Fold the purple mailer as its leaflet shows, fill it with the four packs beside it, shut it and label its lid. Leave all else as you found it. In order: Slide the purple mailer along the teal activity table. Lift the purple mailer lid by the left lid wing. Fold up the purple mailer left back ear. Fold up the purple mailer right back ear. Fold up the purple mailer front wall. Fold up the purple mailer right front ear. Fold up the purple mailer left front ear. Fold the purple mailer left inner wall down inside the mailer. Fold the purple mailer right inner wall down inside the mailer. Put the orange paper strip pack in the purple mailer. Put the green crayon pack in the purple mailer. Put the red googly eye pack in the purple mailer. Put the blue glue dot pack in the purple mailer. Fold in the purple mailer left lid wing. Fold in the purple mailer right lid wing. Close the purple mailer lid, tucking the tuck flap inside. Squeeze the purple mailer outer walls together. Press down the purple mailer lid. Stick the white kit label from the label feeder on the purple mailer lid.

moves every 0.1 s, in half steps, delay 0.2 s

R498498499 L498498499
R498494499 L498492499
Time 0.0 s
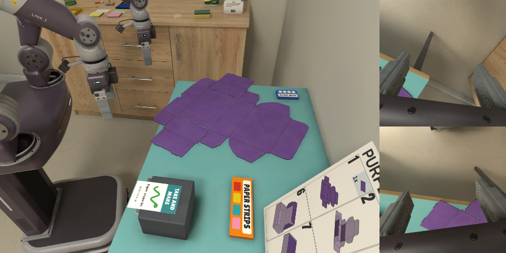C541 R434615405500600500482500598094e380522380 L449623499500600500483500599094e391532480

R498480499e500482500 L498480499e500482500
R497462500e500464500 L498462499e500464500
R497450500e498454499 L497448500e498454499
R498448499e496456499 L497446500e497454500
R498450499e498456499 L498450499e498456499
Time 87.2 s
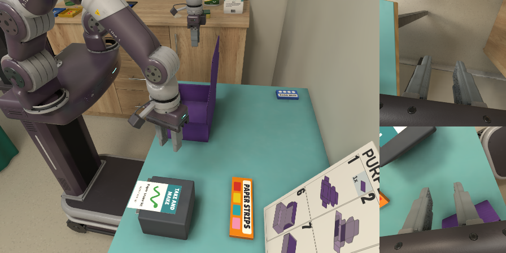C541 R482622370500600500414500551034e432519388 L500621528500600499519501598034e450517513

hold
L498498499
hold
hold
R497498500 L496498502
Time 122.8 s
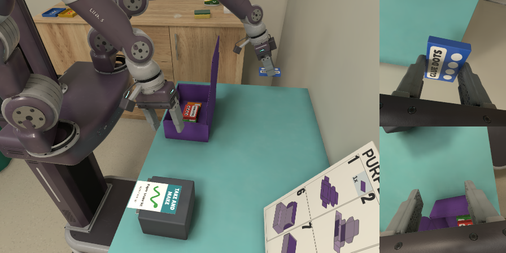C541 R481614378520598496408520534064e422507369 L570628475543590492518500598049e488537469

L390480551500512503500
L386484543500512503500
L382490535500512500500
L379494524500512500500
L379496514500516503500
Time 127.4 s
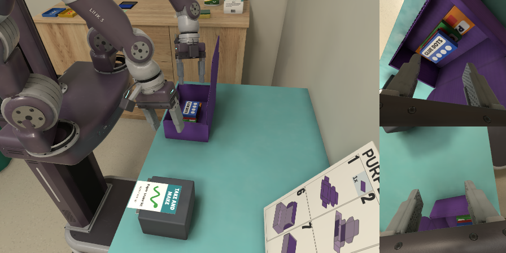C541 R481614378520598496408520534064e423507369 L495620445503591458592514536064e451514463

L503494537503452513500
L500498516
hold
L498498499502500501500
hold
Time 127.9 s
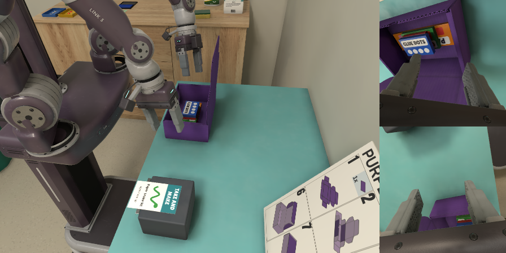C541 R480614379520598496408520534064e423507369 L496619456510592463562523575064e448512466

hold
B500501500
B496508500
B489520500
L498500506 B482533501
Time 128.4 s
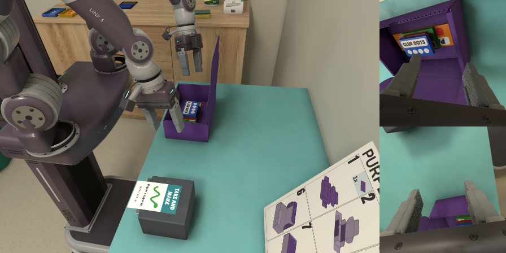C541 R480614379520598496408520534064e423507370 L496619456510593464562523575064e449512465

B476544501
B473550501
B473550501
B476545501
B481535500
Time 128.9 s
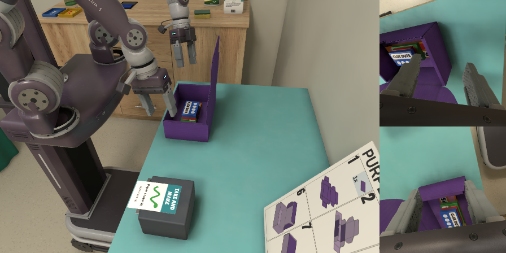C541 R474614398520598496408520533064e416507389 L490619476510593464561523576064e442512485

B488523500
hold
hold
hold
hold
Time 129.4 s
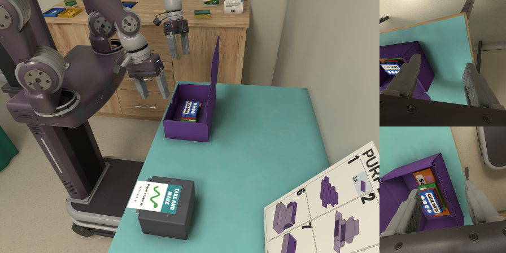C541 R468614416521598496408521533064e411507406 L484619494510592463561523576064e437512502

hold
hold
hold
hold
R498496499 L498496499
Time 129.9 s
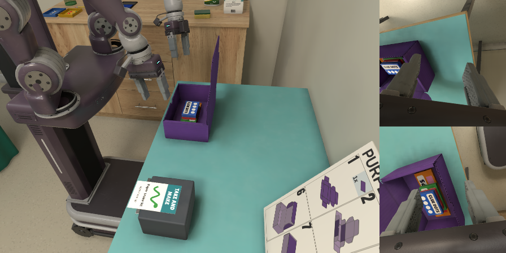C541 R469614415520598496408520533064e411507406 L485619493510593463561523576064e437512502

R498486499e500488500 L498486499e500488500
R500470500e502470501 L498470499e502470501
R500454500e500458500 L500454500e500456500
R497446500e494454498 L499446502e496452499
R497446500e493454499 L497446500e493452499
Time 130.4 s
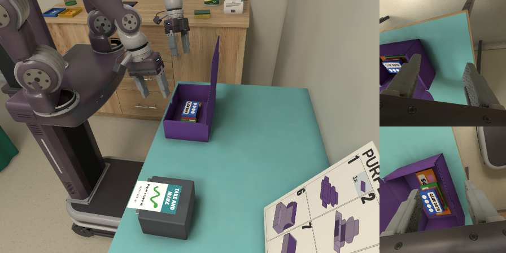C541 R469611415520598496408520533064e411505406 L485616493510593464561523576064e437509502

R498452499e498454499 L498450499e496454499
R498460499e504456501 L498460499e503458500
R498474499e512464502 L498474499e510466503
hold
L500496500
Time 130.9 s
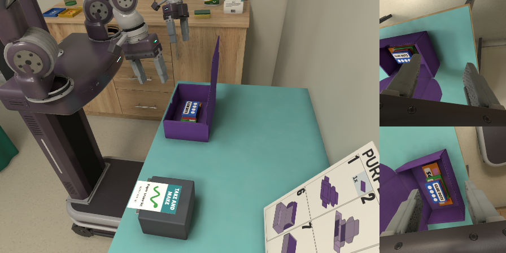C541 R469598415520598496408521533064e410492405 L485603493510593464561523576064e436497501

hold
hold
hold
R536478507501504490500 L540510486487488500460
R573458512498508480500e510496503 L583522473477474499460
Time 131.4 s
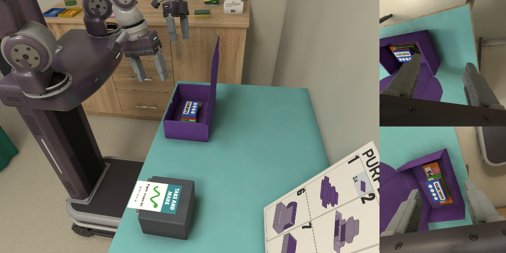C541 R469597415520598496408520533064e411490406 L485601493510593464561523576064e437495502

R591450516498510475500e513496506 L603530467472468500460
R591452516498508475500e519498508 L606528466472468500476
R590452518498504477500 L603526467471470497500
R588454519495496481500 L600522464471476497500
R589460525491482489500 L598518457472490500500
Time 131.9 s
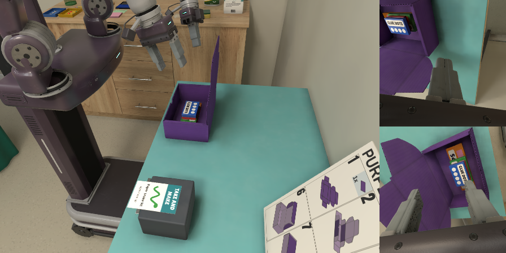C541 R486588418535593493414535538064e414490407 L504607487518585451545538581000e453503505

R588472526486470501500 L590516448475502502500
R577500520492472522500 L556514427482504500500
R558526512499480541466 L518512413490502499500
R525528505505488544500 L499504436
R497516503507496535460 L495498472
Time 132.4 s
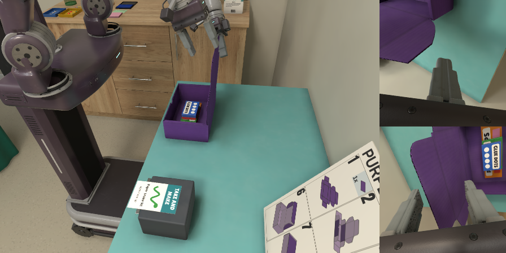C541 R509581424537593492410537522064e429494411 L527613474520573435538556574000e471518504

R489504501506500518470
hold
hold
hold
hold
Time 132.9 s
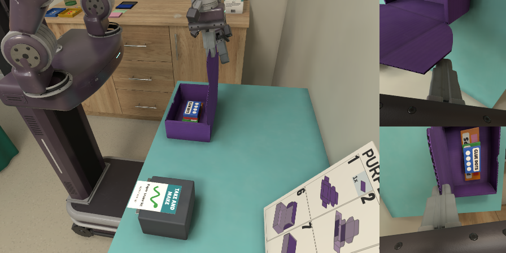C541 R511585425512599498402512518002e442501412 L527614466520572434539556573000e471519500

hold
L485498493
L468498489
L448498490
L437498494
L435498487
